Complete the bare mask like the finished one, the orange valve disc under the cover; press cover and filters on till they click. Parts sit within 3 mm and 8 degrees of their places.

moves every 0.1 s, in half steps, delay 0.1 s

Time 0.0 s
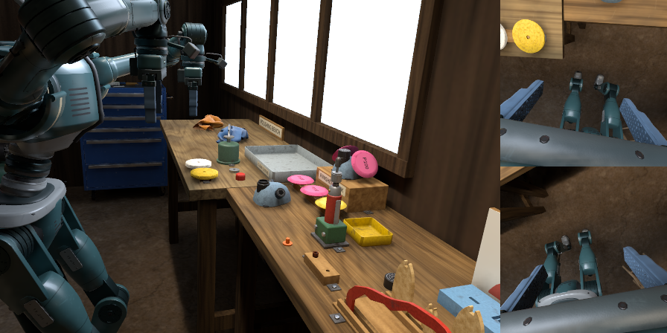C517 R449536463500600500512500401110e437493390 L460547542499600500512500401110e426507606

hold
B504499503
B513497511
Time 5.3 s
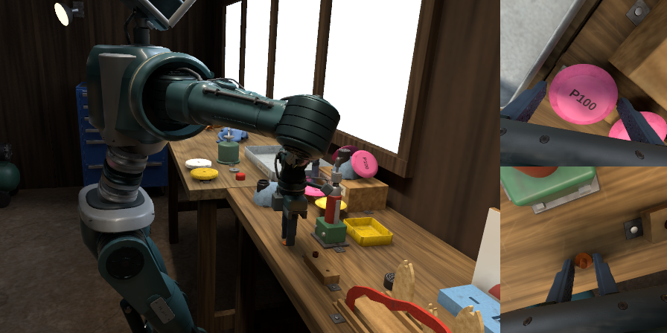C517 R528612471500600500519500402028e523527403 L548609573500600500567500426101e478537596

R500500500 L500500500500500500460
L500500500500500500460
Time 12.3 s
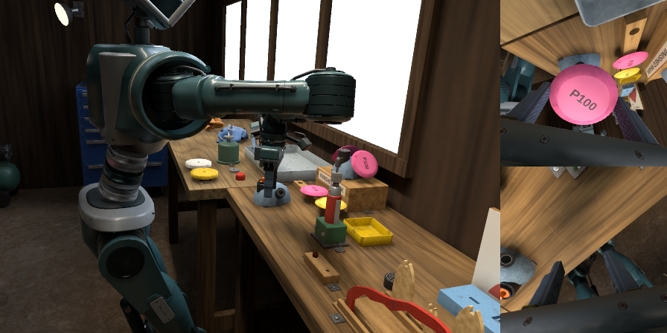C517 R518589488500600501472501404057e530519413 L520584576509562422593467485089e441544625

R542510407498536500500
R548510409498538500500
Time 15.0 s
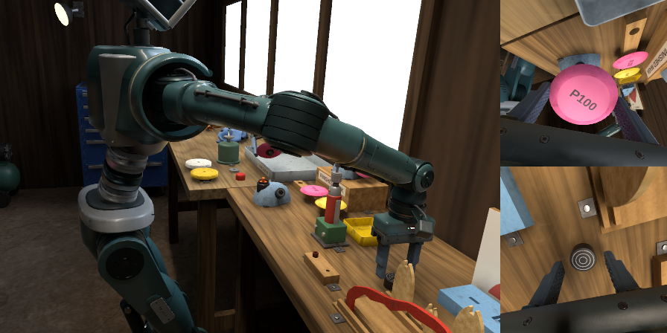C517 R580608429500600500403500476057e518525397 L520584576509562422593467485089e441544625

R500518500
R500508500
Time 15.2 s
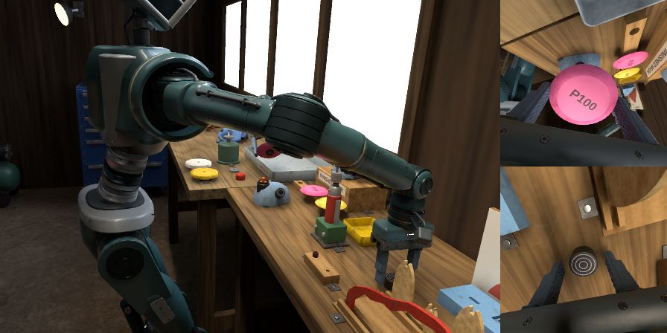C517 R580611429500600500403500476057e519526398 L520584576509562422593467485089e441544625

hold
hold
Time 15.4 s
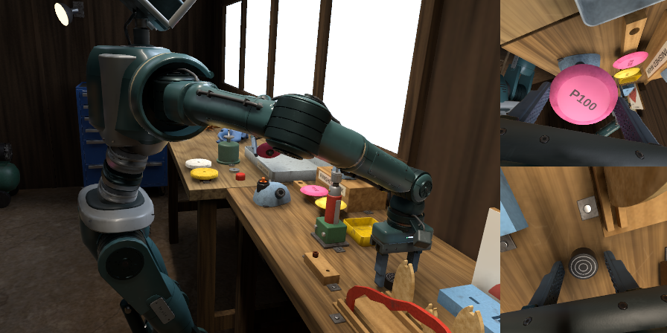C517 R580612429500600500403500476057e519526398 L520584576509562422593467485089e441544625

R500500500500500500460
R500500500500500500460
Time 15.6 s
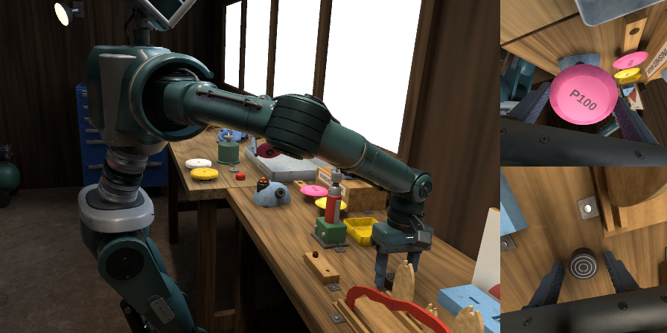C517 R580612429500600500403500476057e519526398 L520584576509562422593467485089e441544625

R500500500500500500460
R500500500500500500460
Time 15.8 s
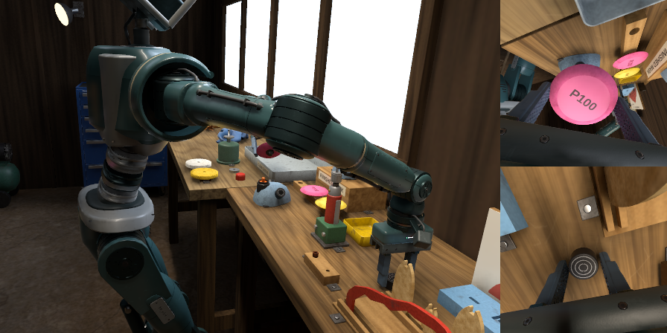C517 R580612429500600500403500476038e519526398 L520584576509562422593467485089e441544625

R500500500500500500490
R500500500500500500490
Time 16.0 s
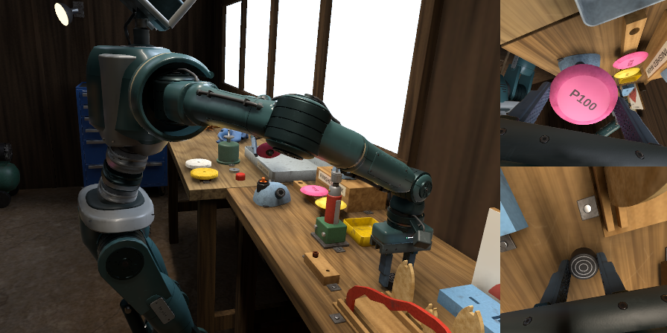C517 R580612429500600500403500476037e519526398 L520584576509562422593467485089e441544625

R500500500500500500490
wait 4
R500484500
R498466501
